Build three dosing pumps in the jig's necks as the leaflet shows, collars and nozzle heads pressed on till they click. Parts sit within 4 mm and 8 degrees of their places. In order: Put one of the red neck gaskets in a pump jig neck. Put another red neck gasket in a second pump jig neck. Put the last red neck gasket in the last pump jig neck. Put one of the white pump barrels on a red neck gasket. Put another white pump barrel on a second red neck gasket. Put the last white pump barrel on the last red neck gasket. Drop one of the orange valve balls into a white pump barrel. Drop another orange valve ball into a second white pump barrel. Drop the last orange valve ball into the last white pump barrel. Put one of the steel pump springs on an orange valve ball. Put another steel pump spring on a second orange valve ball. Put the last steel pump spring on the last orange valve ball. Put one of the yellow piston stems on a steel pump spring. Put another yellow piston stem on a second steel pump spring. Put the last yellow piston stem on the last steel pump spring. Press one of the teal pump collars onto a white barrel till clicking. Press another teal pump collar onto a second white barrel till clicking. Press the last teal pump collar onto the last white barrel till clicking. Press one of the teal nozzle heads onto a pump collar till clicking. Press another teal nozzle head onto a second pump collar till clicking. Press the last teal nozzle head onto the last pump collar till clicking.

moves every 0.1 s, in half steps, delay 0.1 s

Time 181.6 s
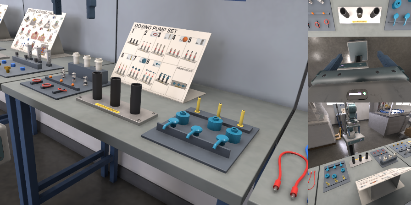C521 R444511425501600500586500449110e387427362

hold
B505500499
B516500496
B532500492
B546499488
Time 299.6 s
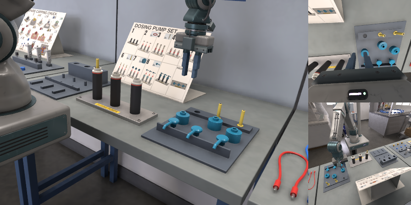C521 R530552449499600500581501442024e463448416

R595538477
R586540477
R560540484
R535534491
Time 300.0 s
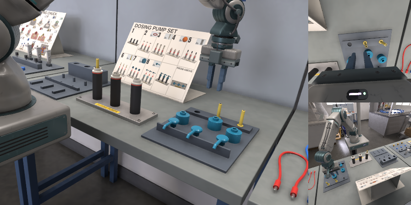C521 R550560444499600500581501442024e477461416

R513518498
R504506499
hold
hold
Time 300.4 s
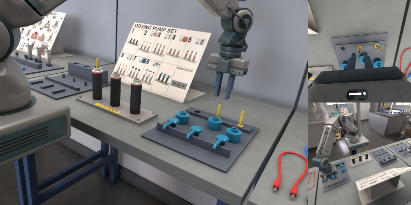C521 R555564442500600500581501442024e481466416

hold
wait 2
R500526502
R500550502500498498500
R500560502
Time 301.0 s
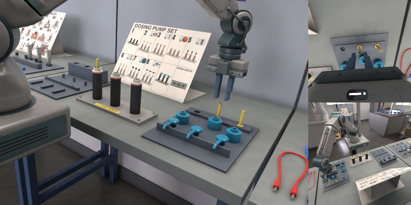C521 R555567443500600500581500442024e481467416

R500550500
R498530500
R500512500
hold
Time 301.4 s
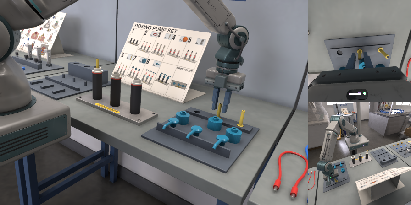C521 R555576443500600501582500442024e484471417

hold
hold
R500500500500500500484
hold
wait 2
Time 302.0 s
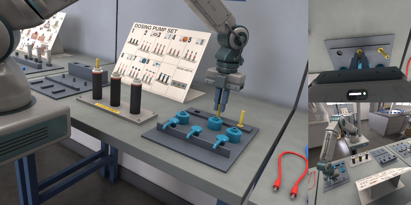C521 R555576443501600501582500442009e484471417

hold
R500500500500500500497
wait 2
R496474499
R489448502
R464428507
R438426512
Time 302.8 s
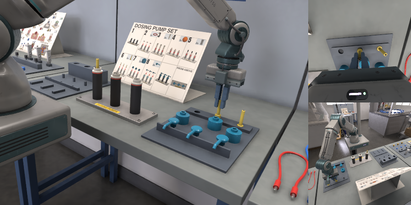C521 R554571443501600501582500442009e482468417

R415430515
R405438515
R401450516
R398456518
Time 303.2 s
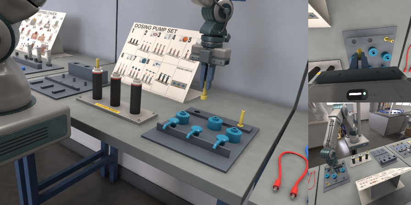C521 R539557445501600501582499442009e469453416

R396460519
R394462519
R392466519
R392468519
